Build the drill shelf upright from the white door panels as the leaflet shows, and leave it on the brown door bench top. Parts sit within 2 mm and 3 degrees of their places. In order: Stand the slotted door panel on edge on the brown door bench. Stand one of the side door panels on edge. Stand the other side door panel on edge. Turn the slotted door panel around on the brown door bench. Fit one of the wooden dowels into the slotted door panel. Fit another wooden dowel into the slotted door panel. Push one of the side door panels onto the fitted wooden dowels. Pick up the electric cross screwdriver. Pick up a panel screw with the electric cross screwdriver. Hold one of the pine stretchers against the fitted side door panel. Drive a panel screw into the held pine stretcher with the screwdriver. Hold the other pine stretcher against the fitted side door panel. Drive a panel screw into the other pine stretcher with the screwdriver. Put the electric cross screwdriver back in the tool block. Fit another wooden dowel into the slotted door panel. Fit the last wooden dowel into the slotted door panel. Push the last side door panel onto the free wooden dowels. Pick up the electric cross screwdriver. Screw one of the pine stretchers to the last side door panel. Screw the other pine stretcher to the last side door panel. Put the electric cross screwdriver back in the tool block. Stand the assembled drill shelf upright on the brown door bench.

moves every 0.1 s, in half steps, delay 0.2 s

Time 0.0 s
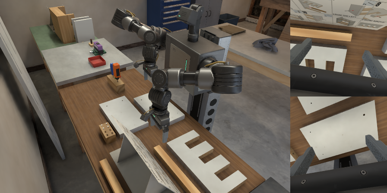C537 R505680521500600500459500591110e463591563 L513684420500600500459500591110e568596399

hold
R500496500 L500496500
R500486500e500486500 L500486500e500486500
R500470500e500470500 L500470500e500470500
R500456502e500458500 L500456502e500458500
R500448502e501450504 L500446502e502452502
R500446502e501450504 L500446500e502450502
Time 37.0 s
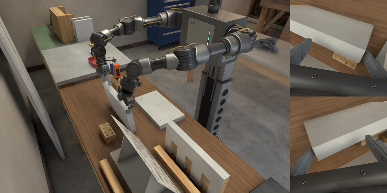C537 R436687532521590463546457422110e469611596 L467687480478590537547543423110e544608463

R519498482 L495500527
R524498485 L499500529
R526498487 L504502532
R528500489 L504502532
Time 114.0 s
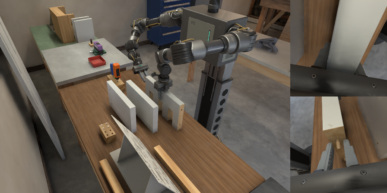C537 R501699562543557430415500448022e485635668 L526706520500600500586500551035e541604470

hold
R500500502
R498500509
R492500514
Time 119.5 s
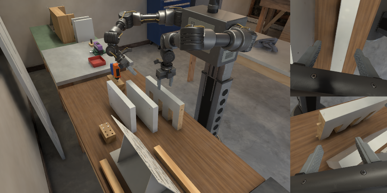C537 R480679551565573479523455414077e465606617 L528679512497600502590501544072e550583458

R467492467484446525500 L535454385511538516500
R468492469484446525500 L537454385511540514500
R466490470484444525500 L537454385511540514500
R465490468484444525500 L535454385509540517500e655502436
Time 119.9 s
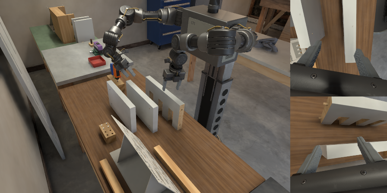C537 R474678544556582495561454435077e469595597 L535669489489599512597509521072e575578434

R465488466484444525500 L535456385509538517500e644502454
R467488464484444525500 L533458396509536515500
R465488464484446525500e526478456 L530464413508532511500
R463490466484446525500e520490466 L520474435505524507500
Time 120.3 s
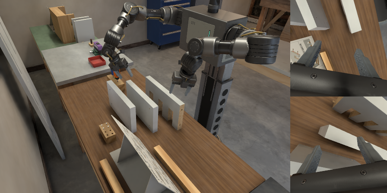C537 R467676538541591505587462469077e475587583 L542660466483596523598519495072e605579419

R461488465484446525500e516492475 L512484457503514506500
R463488464484446525500e512492479 L505490481501508504500
R464486462484446525500e510488488 L503496493
R469488465486450523500e505492495
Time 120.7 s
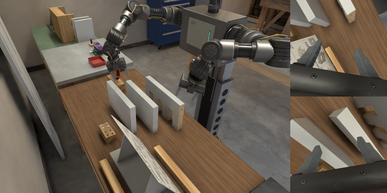C537 R460674530522597507597477509077e479583575 L546654451481593531594526479072e619580417

R474488468488456521500e502494500
R480492479490470514500
R487496486494480509500
R493498493
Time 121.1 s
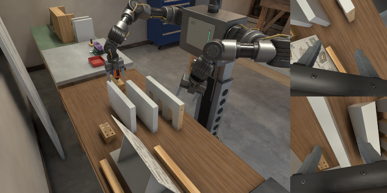C537 R453671523505600503590495543077e480582573 L547654450481593532594527478072e620580417

hold
hold
hold
hold
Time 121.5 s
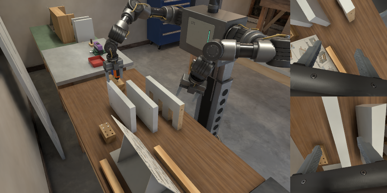C537 R451671521500600500586500551077e480581574 L546654451481593531594527478072e620580417

R505510493
R511522484
R521540470
R525558461
